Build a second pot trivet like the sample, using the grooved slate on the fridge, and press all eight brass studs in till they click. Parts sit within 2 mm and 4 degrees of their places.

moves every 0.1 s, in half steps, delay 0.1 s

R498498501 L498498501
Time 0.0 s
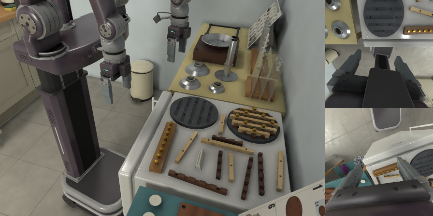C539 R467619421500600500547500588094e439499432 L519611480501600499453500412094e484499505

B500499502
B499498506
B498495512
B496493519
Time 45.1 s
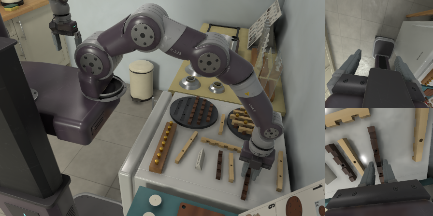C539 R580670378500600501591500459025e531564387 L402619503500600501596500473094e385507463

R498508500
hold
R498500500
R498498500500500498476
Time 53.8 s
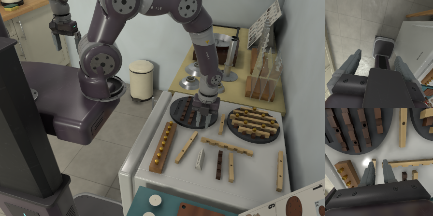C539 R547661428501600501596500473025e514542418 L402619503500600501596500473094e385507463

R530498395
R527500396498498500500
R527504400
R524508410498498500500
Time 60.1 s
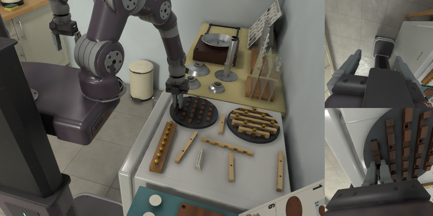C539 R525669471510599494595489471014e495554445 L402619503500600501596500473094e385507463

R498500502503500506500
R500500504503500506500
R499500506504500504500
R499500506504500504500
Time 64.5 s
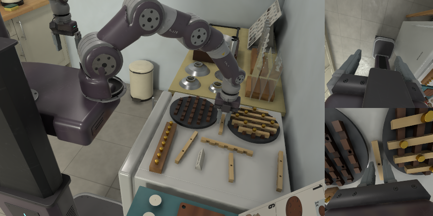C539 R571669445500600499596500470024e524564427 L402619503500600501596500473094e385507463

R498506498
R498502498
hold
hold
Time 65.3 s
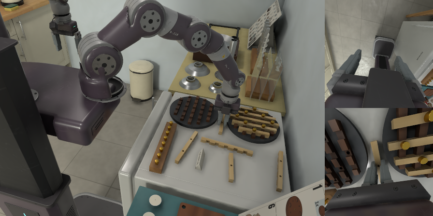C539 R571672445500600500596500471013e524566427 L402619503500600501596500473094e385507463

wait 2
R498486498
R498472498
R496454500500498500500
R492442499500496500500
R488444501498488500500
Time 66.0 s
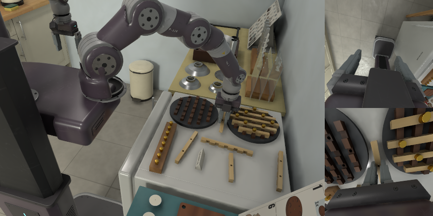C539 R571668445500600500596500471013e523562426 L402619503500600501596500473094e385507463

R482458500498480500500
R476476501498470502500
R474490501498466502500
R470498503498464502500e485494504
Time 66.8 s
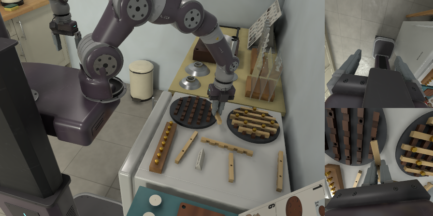C539 R562658446500600497599501512013e517552427 L402619503500600501596500473094e385507463

R470498503498462504500
R470498503498462504500
R470498503500462502500
R470498503500464502500
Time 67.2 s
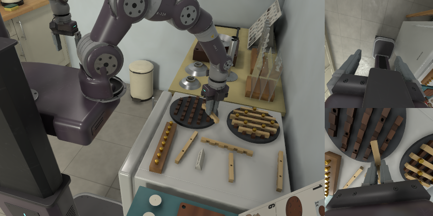C539 R557658447499600495594503535013e514550428 L402619503500600501596500473094e385507463

R468496500498464504500
R470496501498462504500
R470498503500462504500
R470498503500462504500
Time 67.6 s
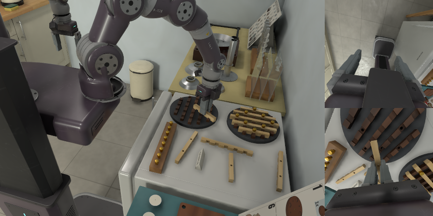C539 R550658448498600494578505562013e511548429 L402619503500600501596500473094e385507463

R468498500498462504500
R470496503498462504500
R470498503498464504500
R472498503500464504500
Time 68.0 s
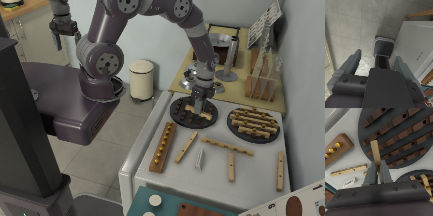C539 R544658448498600492558508581013e509546431 L402619503500600501596500473094e385507463

R470500501500464504500
R474506501500470504500
R480512500500476502500
R488514501500486502500
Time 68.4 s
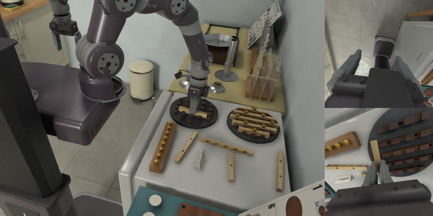C539 R538659449497599490536510593013e506545432 L402619503500600501596500473094e385507463

R494512499500494500500
R496506500500498500500
hold
hold
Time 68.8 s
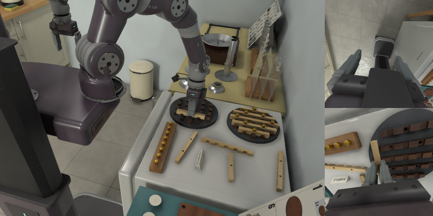C539 R537662449497599490529511595013e506547433 L402619503500600501596500473094e385507463

hold
R500504498
R504512498500500498500
R504516498
R502514500
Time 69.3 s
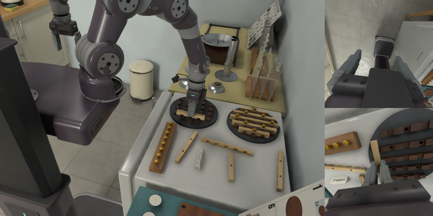C539 R537663449497599490529511595013e507548433 L402619503500600501596500473094e385507463

R500512500
R498510500
R498506500
R500502502
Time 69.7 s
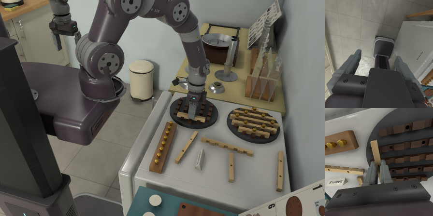C539 R538666449498599490529510595013e508551434 L402619503500600501596500473094e385507463

R500500504502500498500
hold
R500500500506500499500
R500500500508500499500
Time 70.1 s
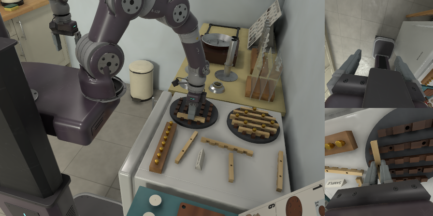C539 R538667450498600490529510595013e508551434 L402619503500600501596500473094e385507463

R498502500508500497500
R498502500511500495500
R498502498510500497500
R498500498506500499500
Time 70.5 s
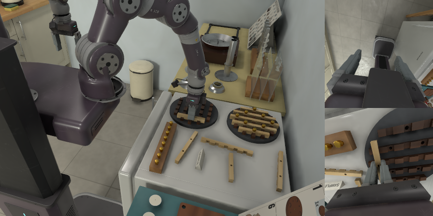C539 R538667450500600497529503596013e508550432 L402619503500600501596500473094e385507463

R498500498502500498500
hold
hold
R498500498500500500511
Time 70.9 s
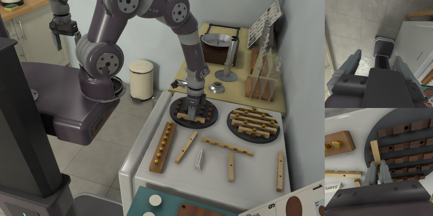C539 R538668450501600500529500596013e508550431 L402619503500600501596500473094e385507463

hold
R498500498
hold
R498498498
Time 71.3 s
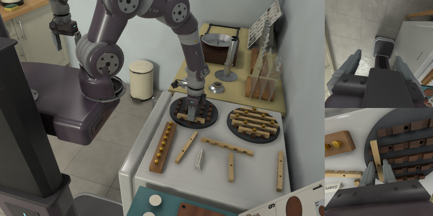C539 R538668450501600500529500596024e508550431 L402619503500600501596500473094e385507463

R498490498
R498480496500498500500
R497470492500492500500
R494466483500484500503
R493474475500476500500
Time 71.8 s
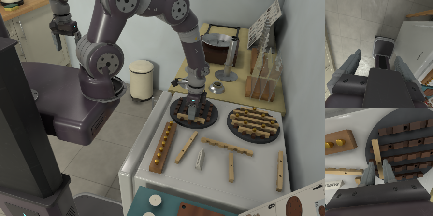C539 R538664449501600500527500596024e507547430 L402619503500600501596500473094e385507463

R491484469500470500500
R492492465500464500500
R492496461500462500500
R490498461500462500500
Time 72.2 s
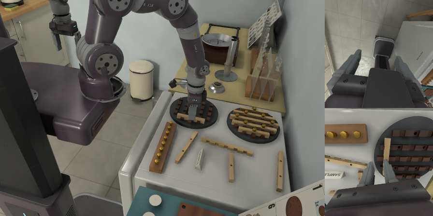C539 R537661443501600500506499600027e506543426 L402619503500600501596500473094e385507463

R490498461500462500500
R490498461500462500500e496496477
R490498461498462500500e496496477
R492498461498462500500e496496479
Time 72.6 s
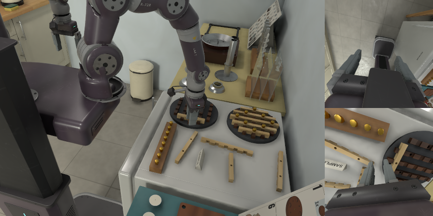C539 R535661436501600501482499598027e505542422 L402619503500600501596500473094e385507463

R492498461500462500500e498496482
R490500461500462500500e498498478
R490498463500462500500
R490498463498462500500
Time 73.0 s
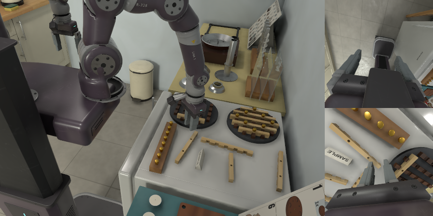C539 R534661427501600501453499588027e505541417 L402619503500600501596500473094e385507463

R492496461498462500500
R490498461500462500500
R490500461500462500500
R490502463500464500500
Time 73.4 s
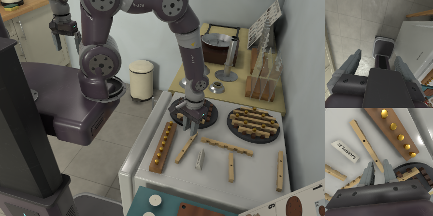C539 R533661421500600501433500574027e505540412 L402619503500600501596500473094e385507463

R492506467498468500500
R493516473498474500500
R496526481500482500500
R497526490500490500500
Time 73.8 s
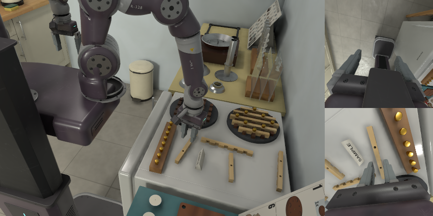C539 R531663413500600500416500554027e505541409 L402619503500600501596500473094e385507463

R496522496
R498512498
hold
hold
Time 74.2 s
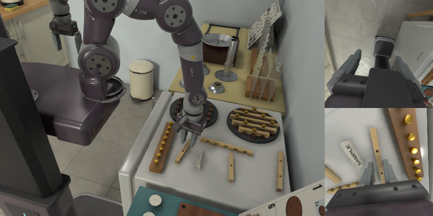C539 R531668412500600500413499550027e508545408 L402619503500600501596500473094e385507463

hold
R498502502
R498508502
R498512504
R498514504
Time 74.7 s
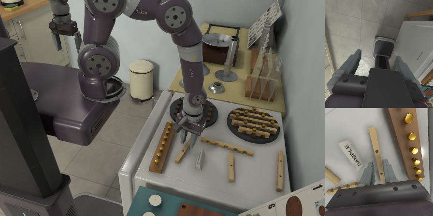C539 R531668412500600500413500550027e508546408 L402619503500600501596500473094e385507463

R498514502
R498510500
R498504500500500498500
hold
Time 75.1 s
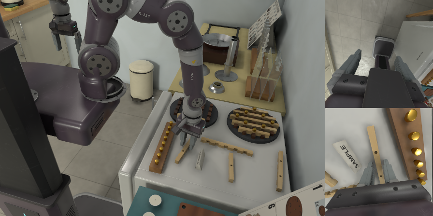C539 R531672412500600500414499550027e509548409 L402619503500600501596500473094e385507463

hold
R498496498500500500473
hold
hold
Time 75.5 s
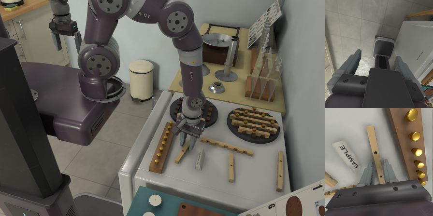C539 R531672412500600500414500550027e509548409 L402619503500600501596500473094e385507463

hold
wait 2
R498488500
R498472500
R500454502
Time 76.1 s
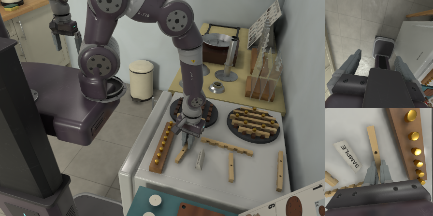C539 R531670412500600500414500550013e509548409 L402619503500600501596500473094e385507463

R499442506498504500500
R500444514498512500500
R503458525498522500500
R506476535498530502500
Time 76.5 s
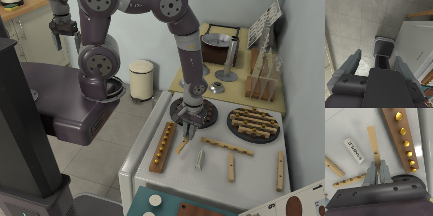C539 R531660415501600499417501555013e504539409 L402619503500600501596500473094e385507463

R508490541498536502500
R509498545498538500500
R507500545498540500500
R507498545498540500500
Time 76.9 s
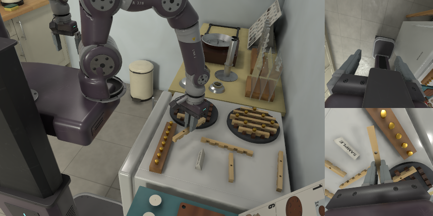C539 R533658423500600497433502575013e504538415 L402619503500600501596500473094e385507463

R507498545498540500500e495512526 Le500498500
R507498545498538498500
R507498545498538498500
R507498545498540498500
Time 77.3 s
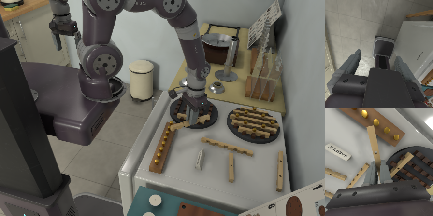C539 R535658433500600495457505590013e503540421 L402619503500600501596500473094e385507463

R507498545498540498500
R507498545498540498500
R507498545498538498500
R507498545498538498500
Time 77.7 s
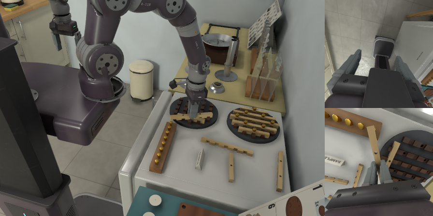C539 R537658443499600493485507599013e504543427 L402619503500600501596500473094e385507463

R507498545496538498500
R507498545496540498500
R507500543498538498500
R506506535498532498500
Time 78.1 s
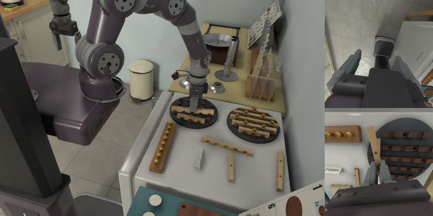C539 R539658453498600490513510599013e505546433 L402619503500600501596500473094e385507463

R503510528498524498500
R500512516500516498500
R501510508500508498500
R498506502
